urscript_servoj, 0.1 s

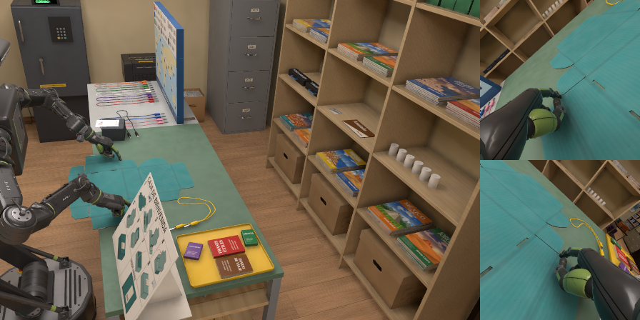R joints 40 70 -68 129 24 -58 66, 408 -246 851, 7 1 -100, 99 10 7, 0, tips 33 79 94, 29 112 120, 5 40 64, -10 37 59, -22 37 54. L joints 43 61 -71 132 21 -70 72, 402 199 854, 6 -3 -100, -100 6 -6, 0, tips 33 -78 95, 29 -108 122, 5 -40 64, -10 -37 59, -22 -37 55. Torso joints 429. Base. Camera 380 -1536 1899, 33 79 -52, 94 -34 7
servoj([0.6952, 1.2209, -1.1855, 2.2553, 0.4128, -1.0183, 1.1605]) # right
rq_move(255) # right
set_thumb([0.033, 0.079, 0.094]) # right
set_index([0.029, 0.112, 0.120]) # right
set_middle([0.005, 0.040, 0.064]) # right
set_ring([-0.010, 0.037, 0.059]) # right
set_little([-0.022, 0.037, 0.054]) # right
servoj([0.7469, 1.0663, -1.2390, 2.2972, 0.3582, -1.2235, 1.2628]) # left
rq_move(255) # left
set_thumb([0.033, -0.078, 0.095]) # left
set_index([0.029, -0.108, 0.122]) # left
set_middle([0.005, -0.040, 0.064]) # left
set_ring([-0.010, -0.037, 0.059]) # left
set_little([-0.022, -0.037, 0.055]) # left
set_torso([0.429])
set_base([0.000, 0.000, 0.0000])

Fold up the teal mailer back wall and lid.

servoj([0.7298, 1.1989, -1.1864, 2.2651, 0.4962, -1.0870, 1.1118]) # right
set_thumb([0.033, 0.079, 0.095]) # right
set_index([0.024, 0.078, 0.126]) # right
servoj([0.8314, 1.0221, -1.2210, 2.2402, 0.5345, -1.2862, 1.1674]) # left
set_thumb([0.034, -0.078, 0.095]) # left
set_index([0.026, -0.080, 0.127]) # left
set_ring([-0.010, -0.038, 0.059]) # left
set_base([0.000, 0.000, 0.0002])
